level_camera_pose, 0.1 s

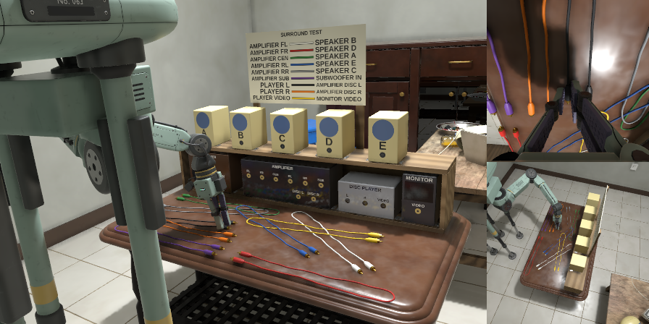R -109 540 1225, 20 98 -9, 42 0 91, 11. Base. Camera 562, -2 28 96, 100 8 0
R473635556520598491542500591011 B500500500

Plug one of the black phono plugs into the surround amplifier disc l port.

R473634556520598491542500591000
